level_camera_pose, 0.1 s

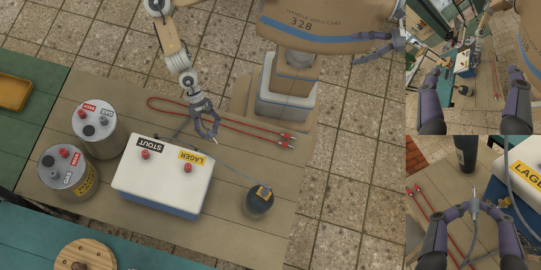R 55 1508 568, 36 70 -62, -86 0 -50, 13, tips 0 -14 144, 0 16 146. L 462 1071 670, -90 43 0, 22 46 86, 126, tips 0 75 146, 0 -74 147. Base. Camera 1703, 2 94 35, 100 -2 0
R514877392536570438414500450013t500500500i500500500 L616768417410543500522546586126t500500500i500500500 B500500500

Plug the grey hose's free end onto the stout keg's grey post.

R499868394535570438415496447000t500536476i500447455
